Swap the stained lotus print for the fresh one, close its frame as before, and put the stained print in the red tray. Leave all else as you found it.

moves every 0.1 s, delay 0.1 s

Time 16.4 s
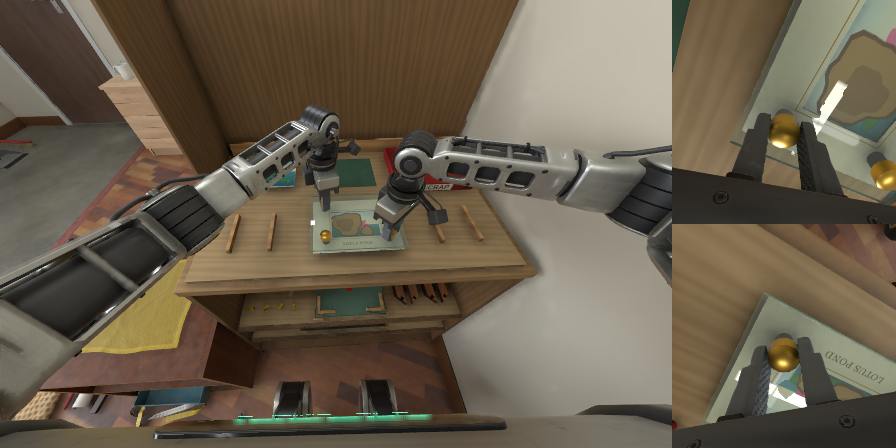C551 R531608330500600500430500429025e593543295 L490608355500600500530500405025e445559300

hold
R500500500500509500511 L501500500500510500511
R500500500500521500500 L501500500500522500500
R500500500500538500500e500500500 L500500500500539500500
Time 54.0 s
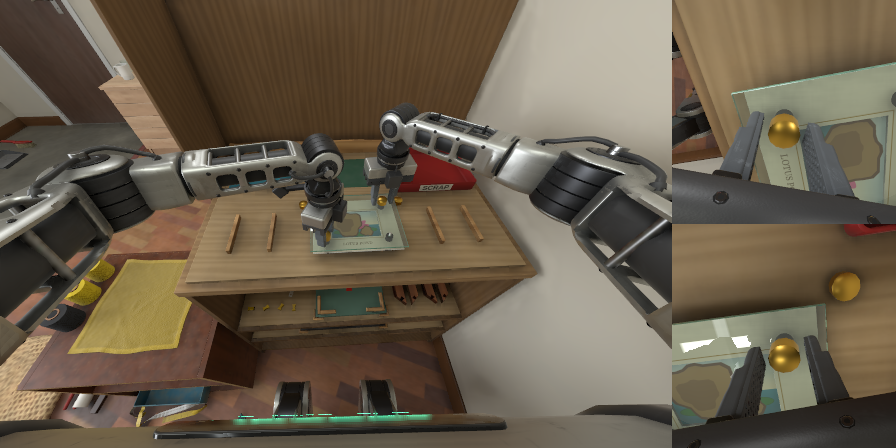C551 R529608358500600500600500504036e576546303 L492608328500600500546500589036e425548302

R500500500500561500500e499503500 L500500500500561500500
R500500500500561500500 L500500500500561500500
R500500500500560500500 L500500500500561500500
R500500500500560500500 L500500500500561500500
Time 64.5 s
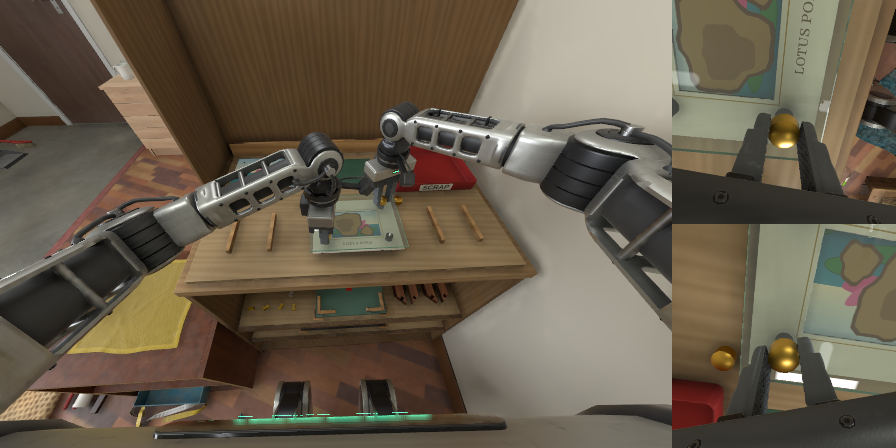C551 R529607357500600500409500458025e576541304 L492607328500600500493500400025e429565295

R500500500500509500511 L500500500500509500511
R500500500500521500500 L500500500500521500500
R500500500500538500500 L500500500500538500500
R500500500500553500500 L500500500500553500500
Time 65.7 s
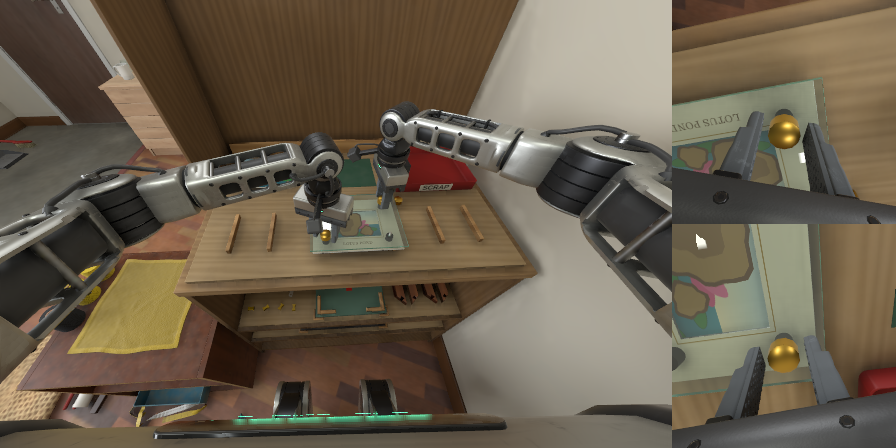C551 R529607357500600500497500600036e576543303 L492607328500600500411500546036e426554300

R500500500500560500500 L500500500500561500500
R500500500500560500500e500501500 L500500500500561499500
R500500500500561500500 L500500500499561500500
R500500500500561500500 L500499500500561500500
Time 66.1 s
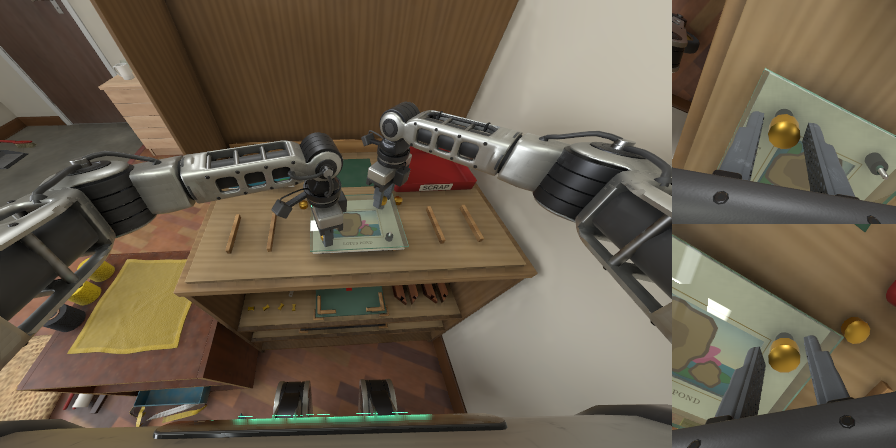C551 R529607357500600500576500565036e576545303 L492607328500600500480500598036e425550301

R500501500500561500500 L500500500500561500500
R500500500500561500500e499502500 L500500500500561500500
R500500500500561500500 L500500500500561500500
R500500500500561500500 L500500500500560500500
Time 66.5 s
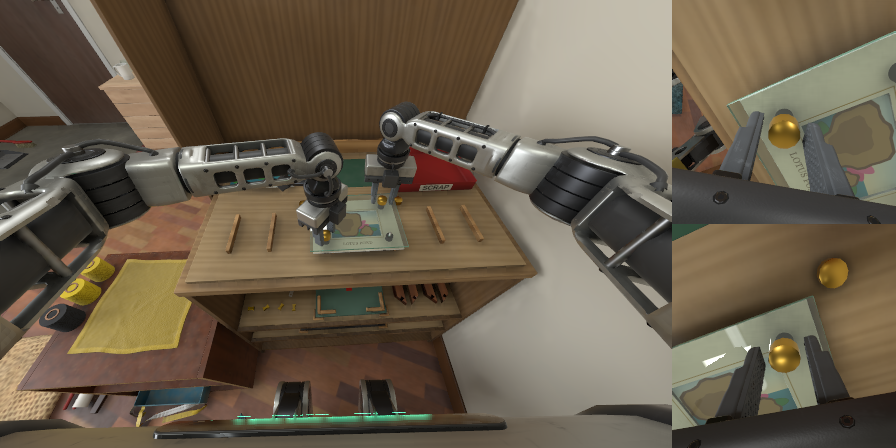C551 R529608357500600500598500482036e576546303 L492608328500600500565500576036e425546302

R500500500499561500500 L500500500500560500500
R500500500500561500500e499503500 L500500500500561500500
R500500500500561500500 L501500500500561500500
R500500500500561500500 L500500500500561500500
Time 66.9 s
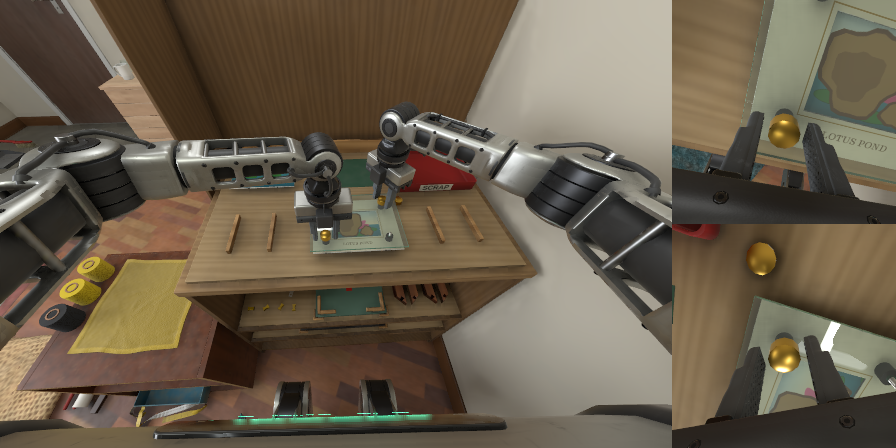C551 R529608357500600500547500412036e575548302 L492607328500600500600500498036e425543303

R500500500500561500500 L500500500500561500500
R500500500500556500500e499503500 L500500500500557500500
R500500500500536500500 L500500500500536500500
R500500500 L500500500500514500500
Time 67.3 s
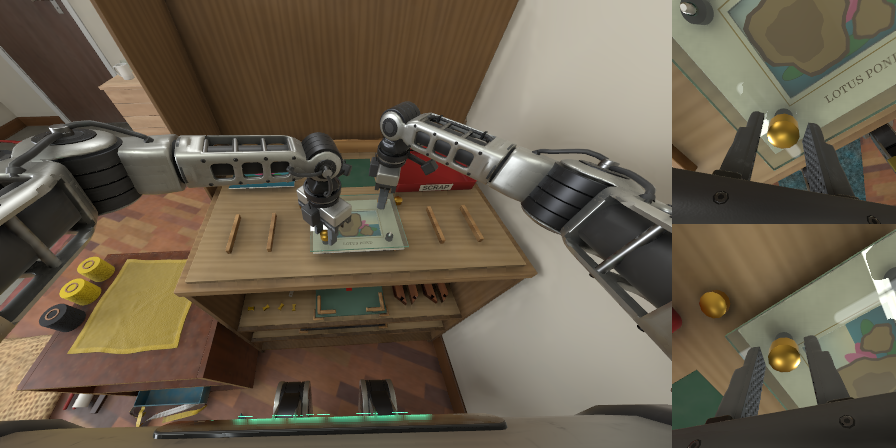C551 R529607357500600500466500406036e575550302 L492608328500600500566500424036e425541304

hold
hold
R500500500500490500482 L500500500500490500482
R500500500500479500500 L500500500500478500500
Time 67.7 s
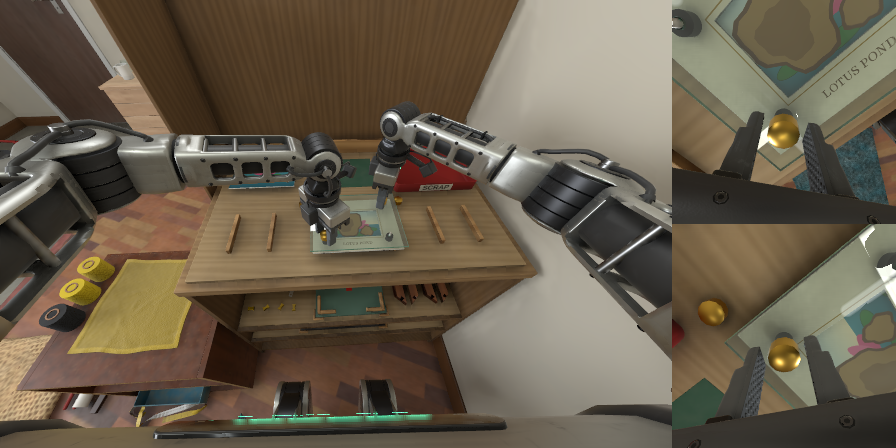C551 R529607357500600500463500407035e575550302 L492607328500600500562500422036e425540304

R500500500500462500500 L500500500500461500500
R500500500500448500500 L500500500499447500500
R500500500500441500500e501493502 L500500500499441500500e500509498
R500500500500439500504 L500500500500440500500
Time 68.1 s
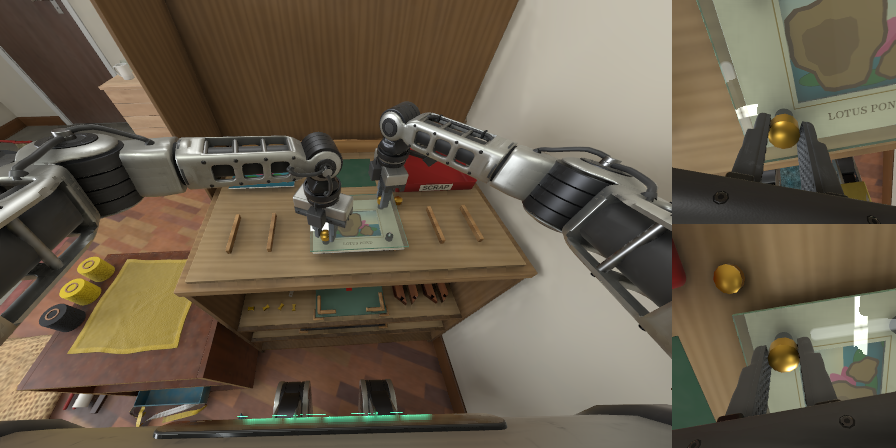C551 R529607357500600500523500403025e575549302 L492607328500600500596500473025e425542303

R500500500500439500500 L500500500500439500504
R500500500500439500500 L500500500500439500500
R500500500500439500500 L500500500500439500500
R500500500500439500500e501495501 L500500500500439500500
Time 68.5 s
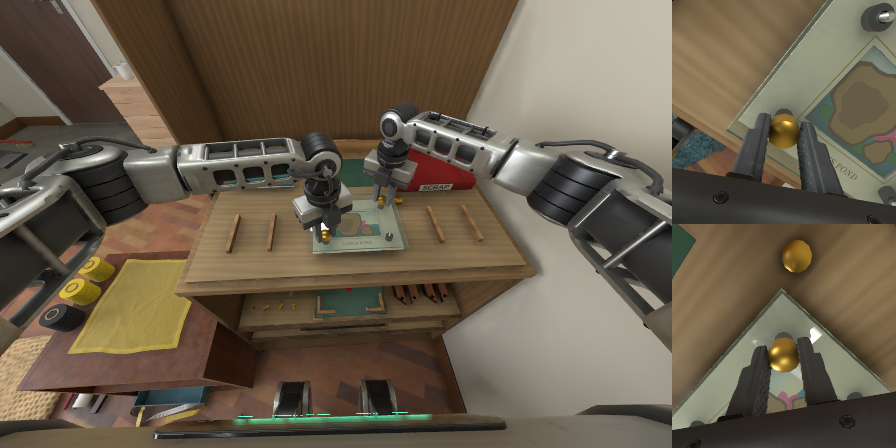C551 R529607357500600500591500458025e576547302 L492607328500600500581500558025e425545303

R500500500500439501500 L500500500500439500500
R500500500500439501500 L500500500500439500500
R500500500500439500500e500494502 L500500500500439500500
R500500500500439500500 L500500500499439500500
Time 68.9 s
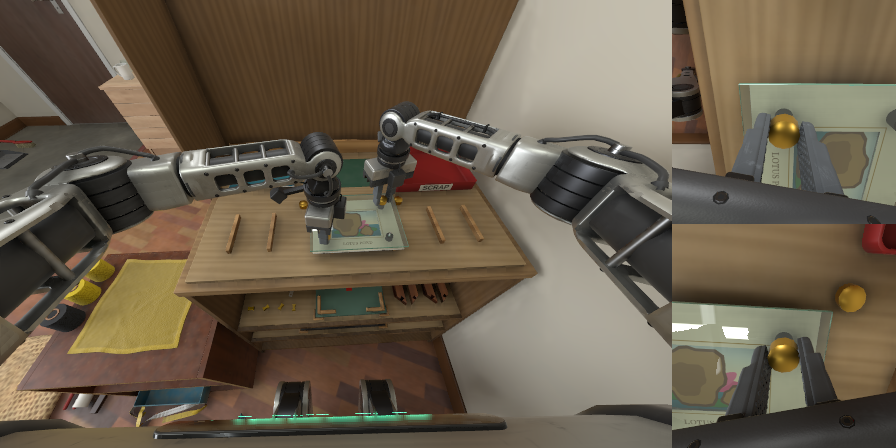C551 R529607357500600500590500544025e576546303 L492607328500600500505500600025e425548302

R500500500500439500500 L500500500500439500500
R500500500500439500500 L500500500500439500500
R500500500500439500500 L500500500500439500500
R500500500500439500500e500496501 L500500500500439500500
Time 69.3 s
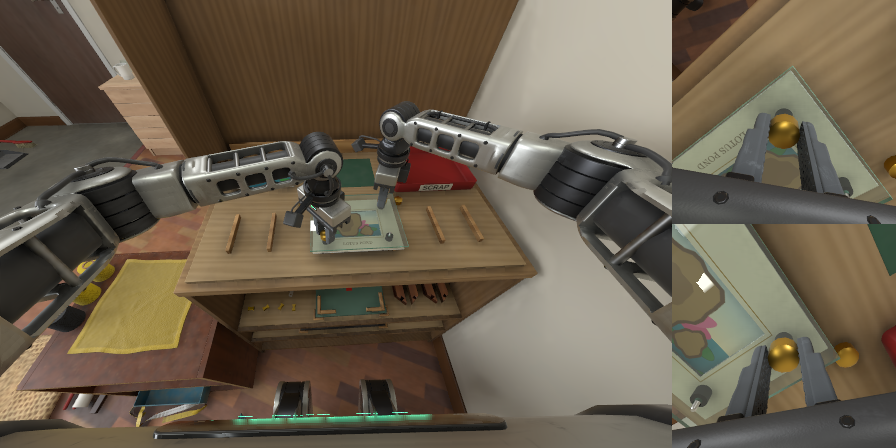C551 R529607357500600500522500598025e576544303 L492607328500600500425500566025e425551301

R500500500499439500500 L500500500500439500500
R500500500499439500500 L500500500500439500500
R500500500500439500500e500496501 L500500500500439500500
R500500500500439500500 L500500500500439500500e504514495
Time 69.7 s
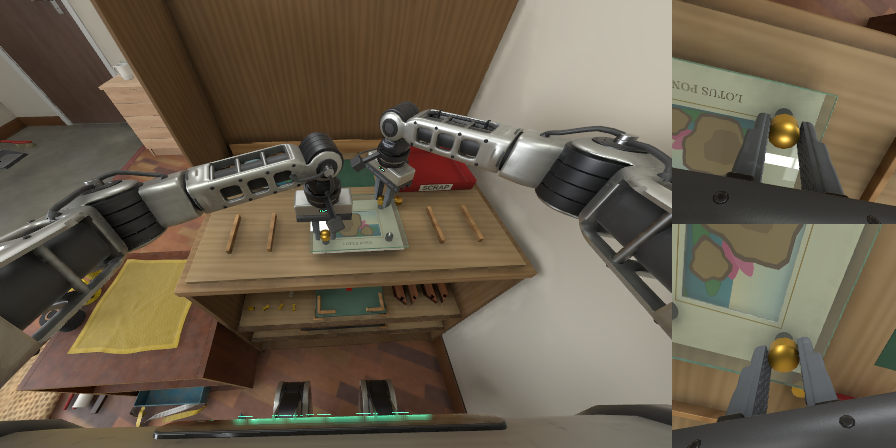C551 R529607357500600500437500578025e576543303 L492607328500600500401500483025e426556299

R500500500500439500500 L500500500500439500500
R500500500500439500500 L500500500500439500500
R500500500500439500500 L500500500500439500500
R500500500500443500500e500495501 L500500500500443500500
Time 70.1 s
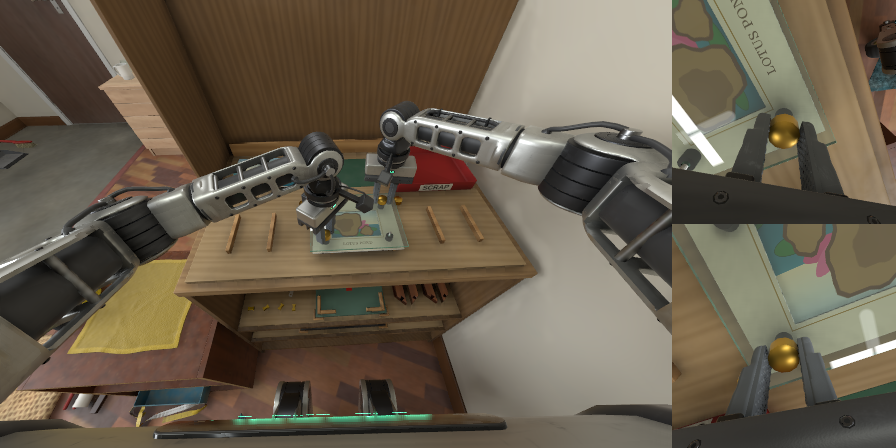C551 R529607357500600500400500499025e576542304 L492607328500600500452500412025e427561297

R500500500500464500500 L500500500500464500500
R500500500500486500500
L500500500500498500500
hold
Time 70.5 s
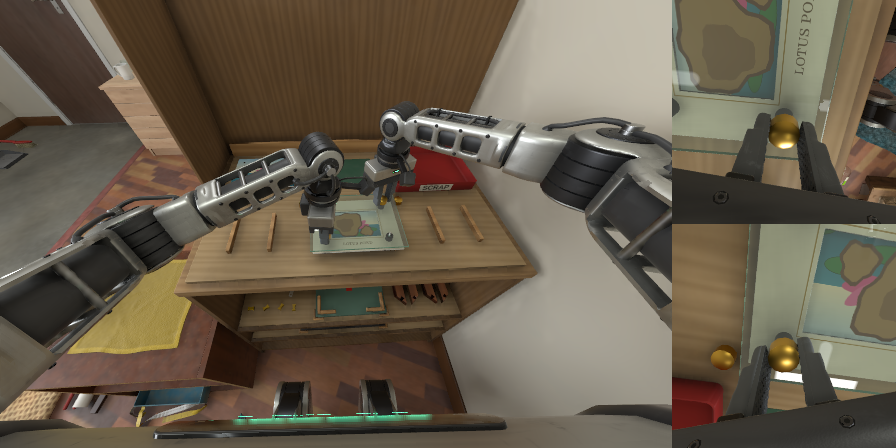C551 R529607357500600500410500457025e576541304 L492607328500600500493500400025e429564296

R500500500500502500511 L500500500500502500511
R500500500500510500500 L500500500500510500500
R500500500500521500500 L500500500500520500500
R500500500500538500500 L500500500500537500500
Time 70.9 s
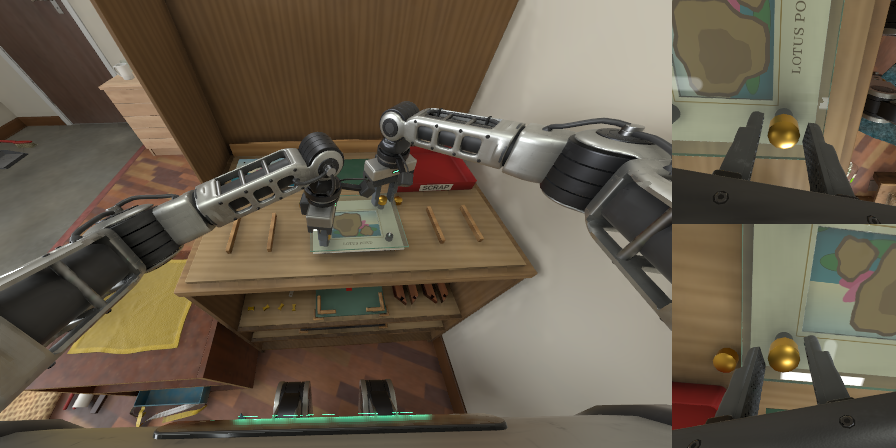C551 R529607357500600500406500466036e576541304 L492607328500600500483500401036e429564296

R500500500500552500500 L500500500500552500500
R500500500500559500500e500501500 L500500500500559500500
R500500500500561500500 L500499500500561500500
R500500500500561500500 L500499500500561500500
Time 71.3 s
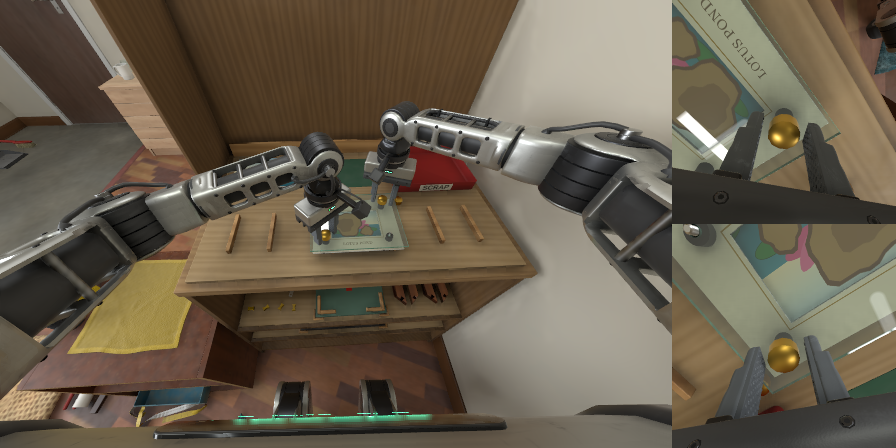C551 R529607357500600500409500540036e576542304 L492607328500600500420500440036e427560298

R500500500500561500500 L500500500500561500500
R500500500499561500500e499501500 L500500500500561500500
R500500500500561500500 L500500500499561500500
R500500500500561499500 L500500500499561500500
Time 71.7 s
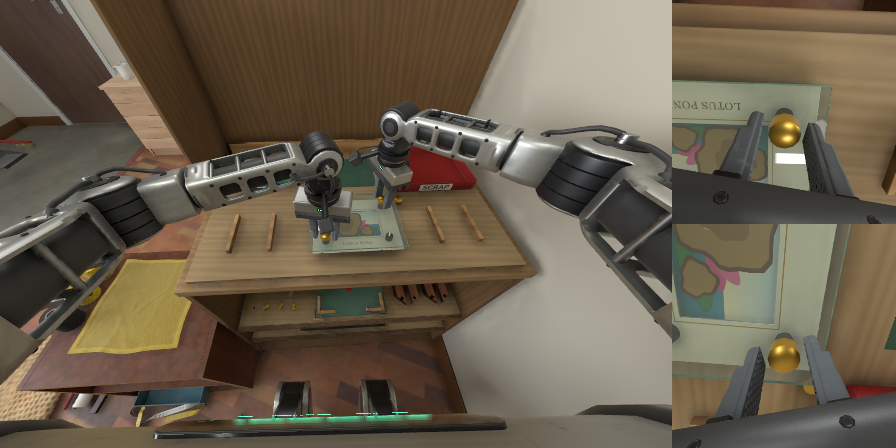C551 R529607357500600500475500597036e576543303 L492607328500600500403500525036e426554300

R500500500500561500500 L500500500500561499500
R500500500500561500500e500501500 L500500500500561499500
R500500500500561500500 L500500500500561500500
R500500500500560500500 L500500500500561500500
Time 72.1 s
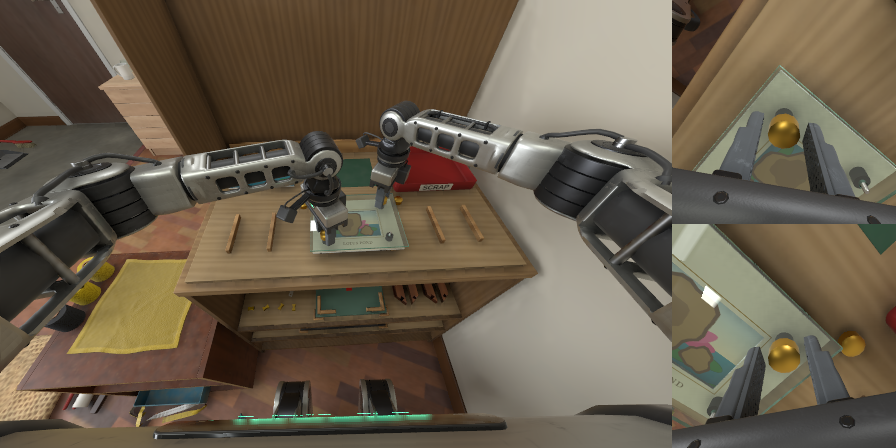C551 R529607357500600500560500580036e576544303 L492607328500600500459500591036e425550301

R500500500500560500500 L500500500500561500500
R500500500500561500500e499502500 L500500500500560500500
R500500500500561500500 L500500500500560500500
R500500500500561500500 L500500500500561500500
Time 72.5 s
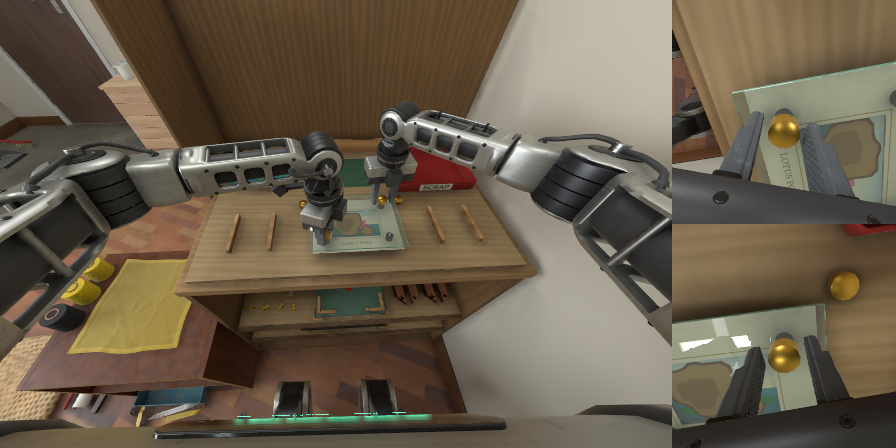C551 R529607357500600500600500504036e576546303 L492607328500600500545500589036e425547302

R500500500500561500500 L500500500500561500500
R500500500500561500500e500502499 L500500500500561499500
R500500500500561500500 L500500500499561500500
R500500500500561500500 L500500500500561500500
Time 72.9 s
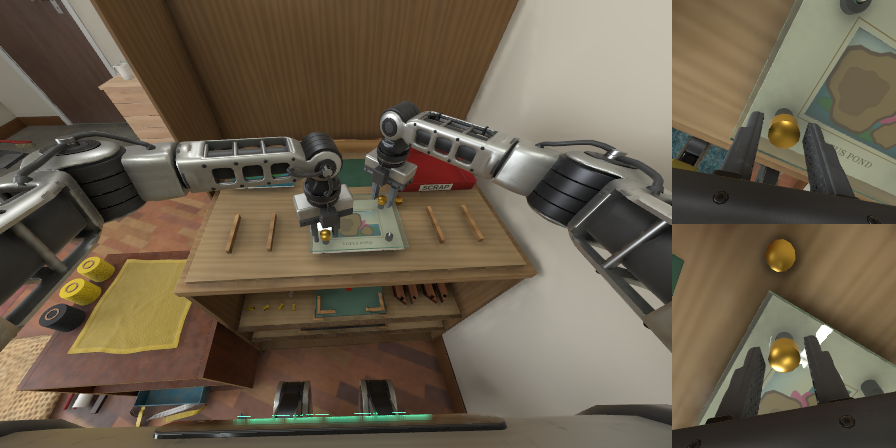C551 R529607357500600500565500424036e576547302 L492607328500600500598500520036e425544303

R500501500500561500500 L501500500500561500500
R500500500500561500500e500503499 L500500500500561500500
R500500500500556500500 L500499500500557500500
R500500500500536500500 L500500500500536500500
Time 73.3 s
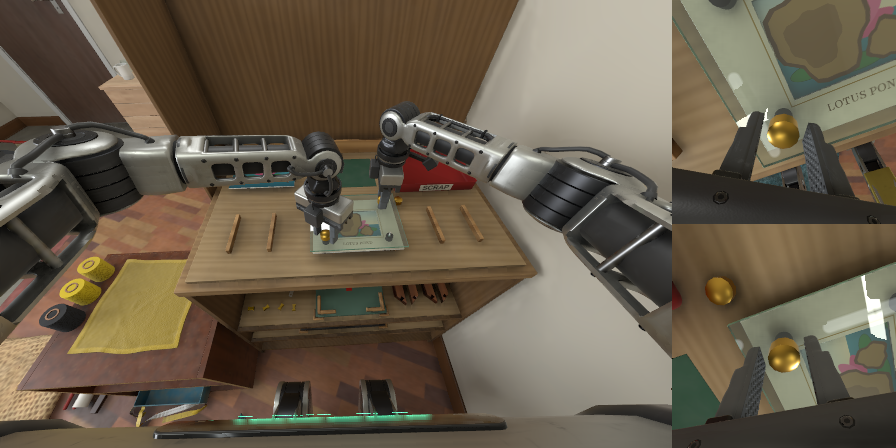C551 R529607357500600500482500402036e575549302 L492607328500600500577500436036e425541304

L500500500500513500500
R500500500500502500500
L500500500500500500500
hold
R500500500500498500482 L500500500500498500482
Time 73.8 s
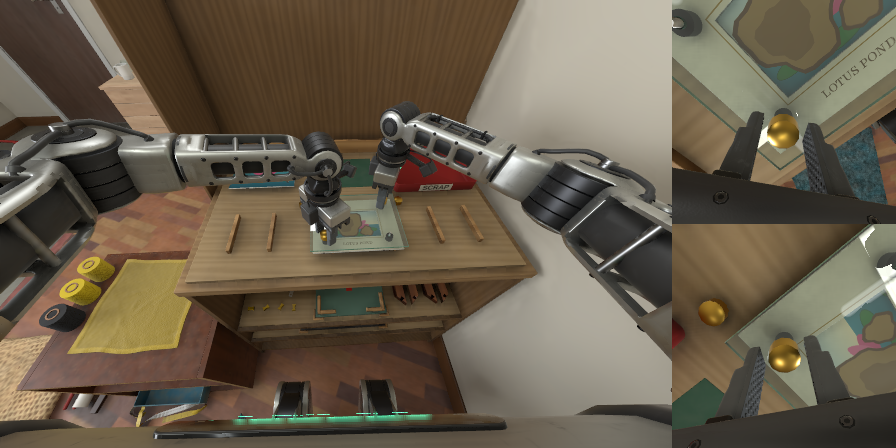C551 R529607357500600500461500408036e575550302 L492607328500600500562500421036e425540304

R500500500500490500500 L500500500500490500500
R500500500500479500500 L500500500500480500500
R500500500500463500500 L500500500500463500500
R500499500500448500500 L500500500500447500500
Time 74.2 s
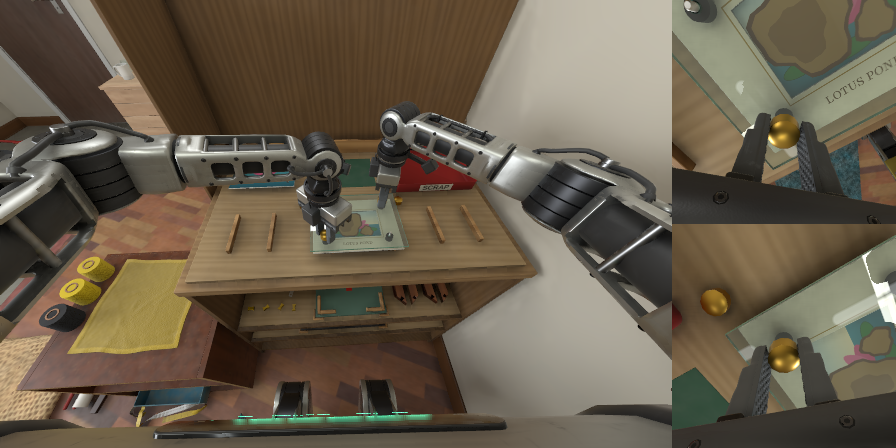C551 R529607357500600500483500402025e575550302 L492607328500600500577500436025e425541304

R500499500500441500504e501493502 L500500500500440500504
R500500500500439500500 L500500500500439500500
R500500500500439500500 L500500500500439500500
R500499500500439500500 L500500500500439500500e500510498
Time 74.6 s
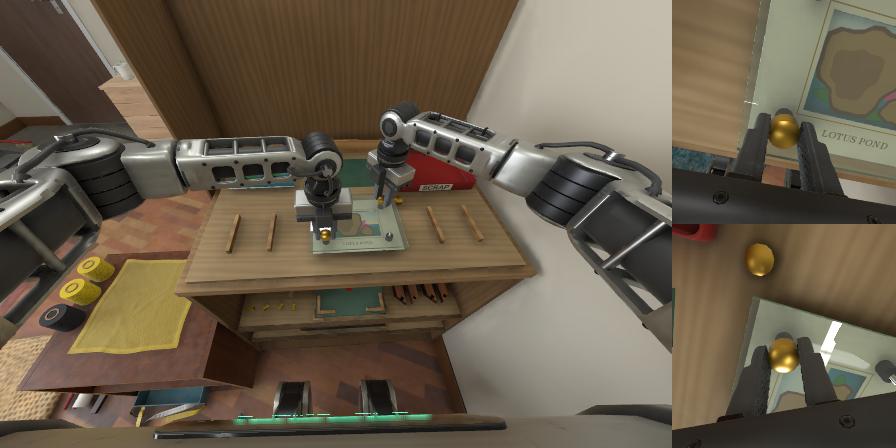C551 R529607357500600500563500423025e576548302 L492607328500600500598500518025e425543303

R500499500500439500500e501493502 L500500500500439500500
R500499500500439500500 L500500500500439500500
R500500500500439501500 L500500500500439500500
R500500500500439500500 L500500500500439500500
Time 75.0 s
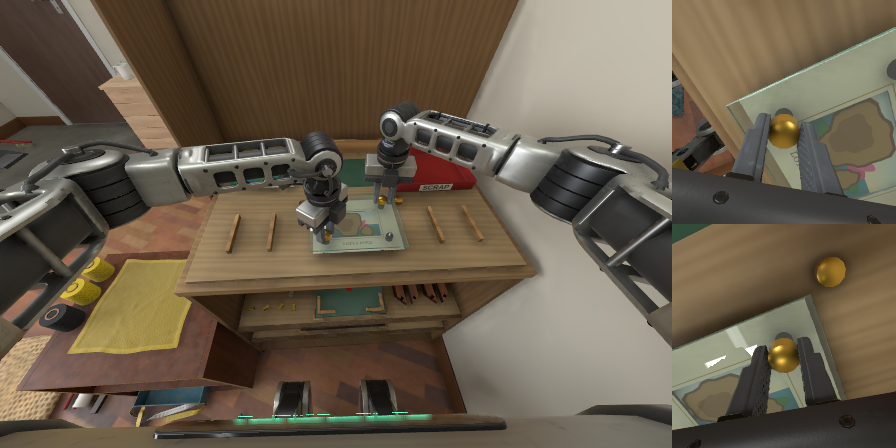C551 R529607357500600500600500501025e576546303 L492607328500600500548500588025e425546302

R500500500500439500500 L500500500500440500500
R500500500499439500500e500494501 L500500500500440500500
R500499500500439500500 L500500500500439500500
R500499500500439501500 L500500500500439500500
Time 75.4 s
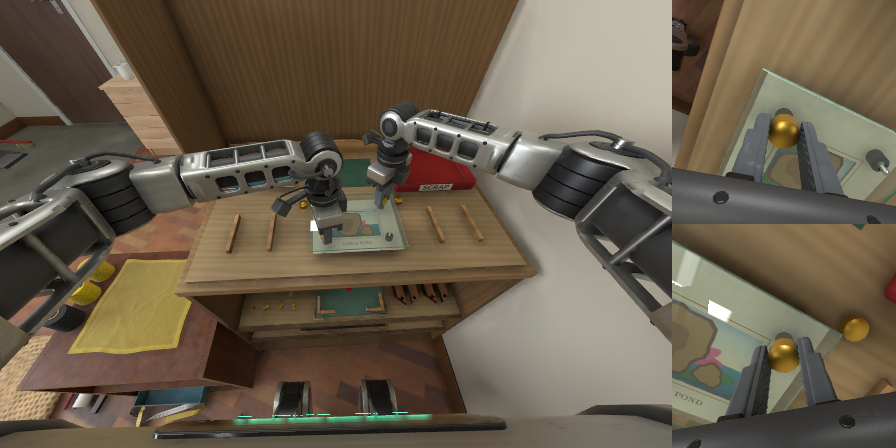C551 R529607357500600500561500579025e576544303 L492607328500600500462500592025e425549301

R500500500500439500500 L500500500500439500500
R500500500500439500500e500495501 L500500500500439500500
R500500500500439500500 L500500500500439500500
R500499500500439500500 L500500500500439500500
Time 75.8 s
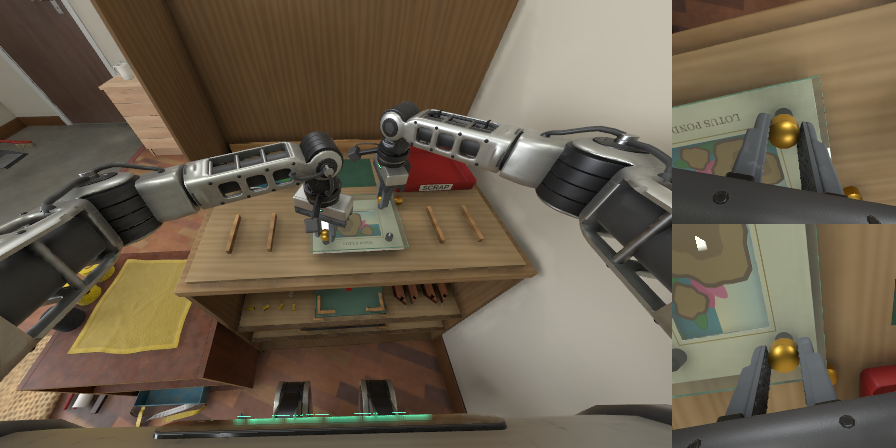C551 R529607357500600500477500597025e576543303 L492607328500600500404500528025e426553300

R500500500500440500500 L500499500500439500500
R500500500500440500500 L500500500500439500500
R500500500500439500500e500496501 L500500500500439500500
R500499500500439500500 L500500500500439500500
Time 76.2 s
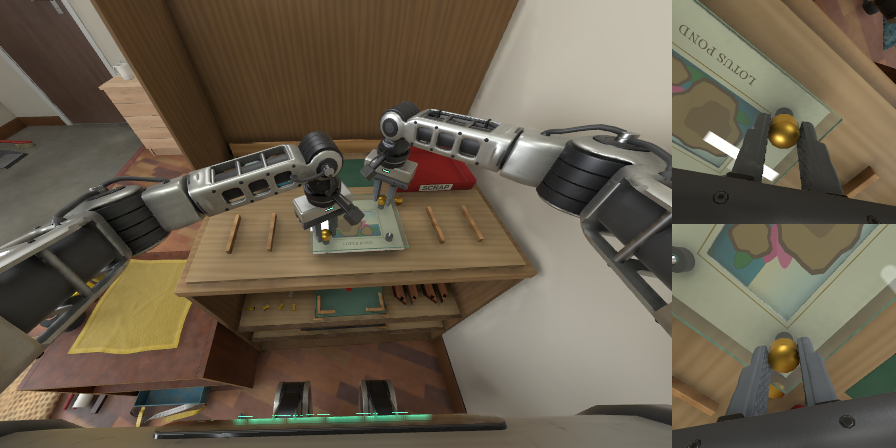C551 R529607357500600500410500543025e576543303 L492607328500600500419500442025e426558299

R500499500500439500500 L500499500500439500500
R500500500500443500500 L500500500500444500500e506515494
R500500500500464500500 L500500500500464500500
R500500500500486500500
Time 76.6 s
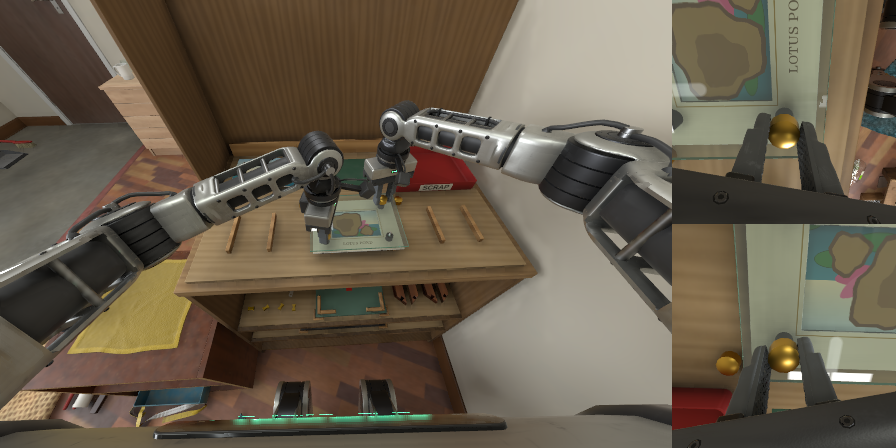C551 R529607357500600500408500462025e576541304 L492607328500600500488500401025e428563296

L500500500500498500500
hold
R500499500 L500499500
R500496500 L500496500
R500492500 L500493500
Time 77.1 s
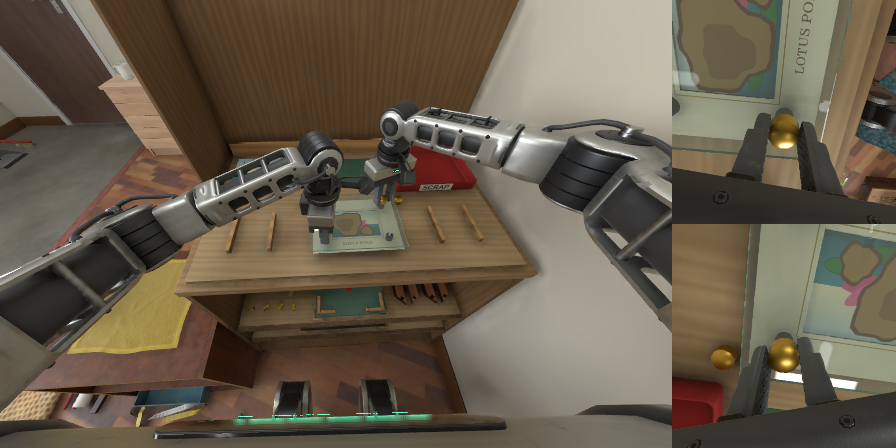C551 R529607357500600500410500457025e576541304 L492607328500600500493500400025e429564296

L500494500
hold
hold
hold
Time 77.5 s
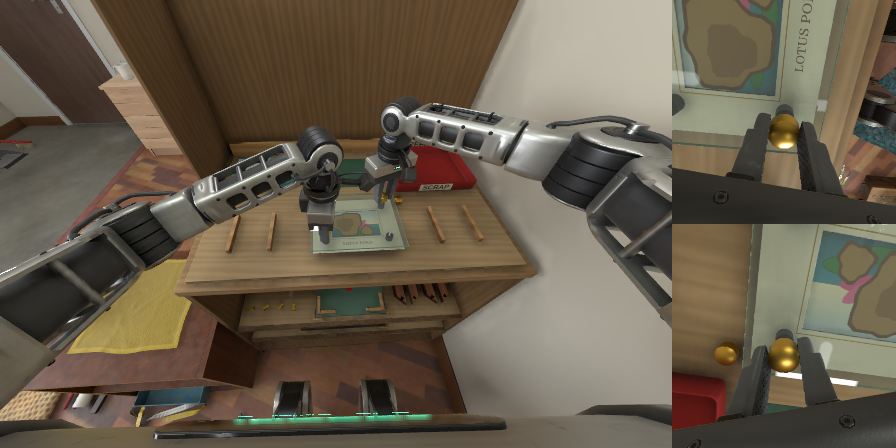C551 R530605357500600500410500457025e577540304 L492605328500600500493500400025e429563296

R499495500 L500495499
R500490500500501500500e501492501 L500491500
R503488501500506500500 L497489504
R506490503500513500500 L494490509500499500500
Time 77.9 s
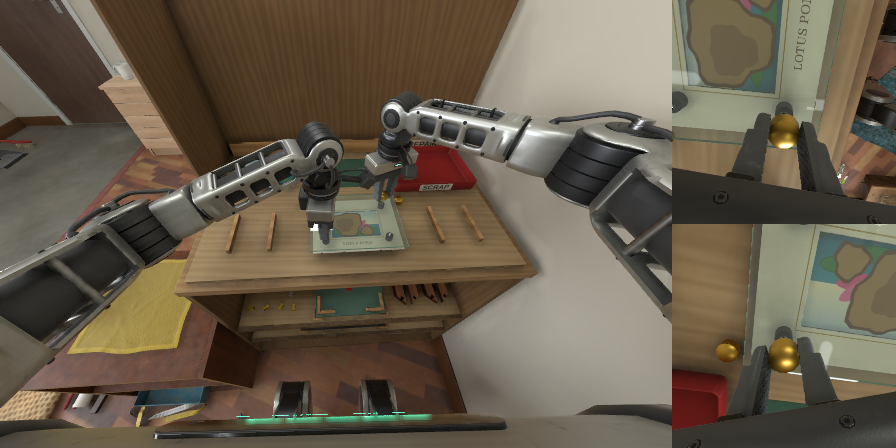C551 R530602357500600500409500459025e577539304 L492603328500600500493500400025e429563297

R510495505500525500500 L486494520500498500500
R515498508500536500500 L478497531500497500500
R519500509500544500500 L471500540500496500500
R521500510500550500500e505498499 L467500545500495500500
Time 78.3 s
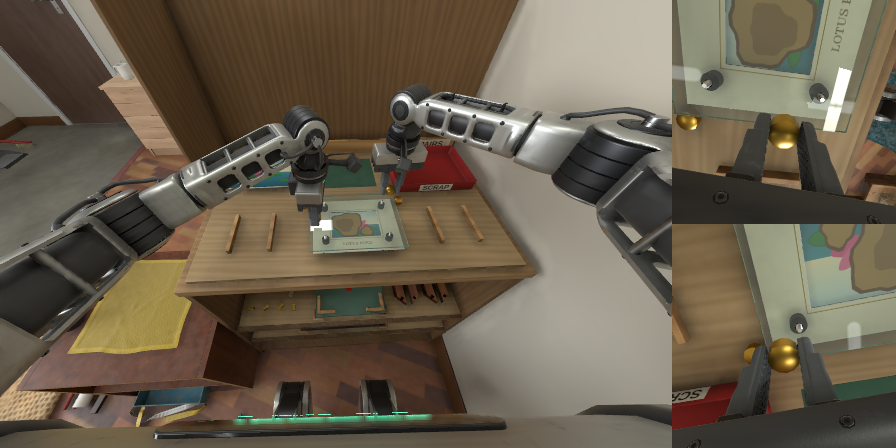C551 R535600360500600500400500499025e578538304 L485600338500600500496500400025e427559298

R522500511500552500500 L466500546500495500500
R522499512500552500500 L467500545501496500500
R521500510500552500500 L473504537501497501500
R521502510500552499500 L480511527501497501500
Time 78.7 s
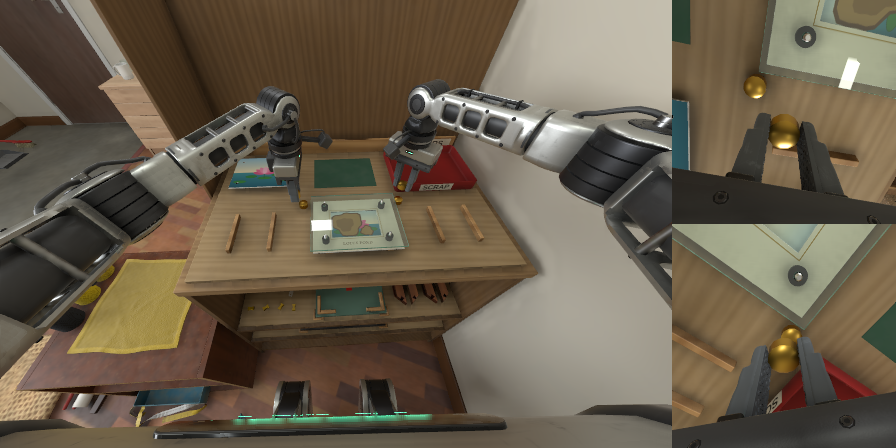C551 R544600365500600500427500569025e580538303 L471600358500600499503499400025e426553300

R520506509500547499500 L489521517
R516511508500539500500e498503500 L494528510
R511518506500528500500e496505500 L498531504
R507525504500518500500 L499529501
